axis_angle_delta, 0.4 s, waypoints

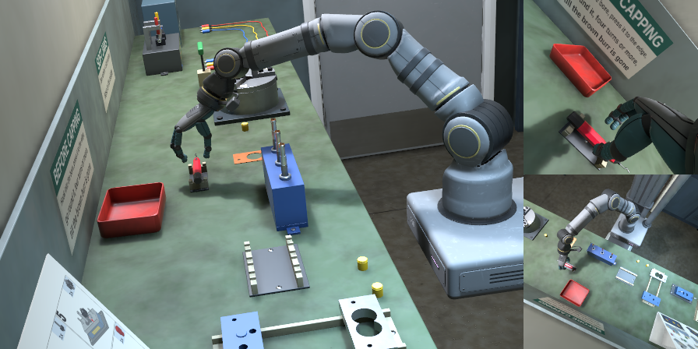R 604 -225 64, 0 1 -100, 100 1 0, 35, tips 12 15 105, 18 63 106, 4 63 105. Base. Camera 512 1243 685, -3 -90 -42, -99 8 -11

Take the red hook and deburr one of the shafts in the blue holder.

position: 0.0 0.1 -0.4; rotation: -0.93 0.33 0.17 0.6; gripper: 2.6; thumb: 0.0 0.7 0.0; index: 0.0 -0.6 0.0; middle: 0.0 -0.5 0.0
base: 0.0 0.0 0.0
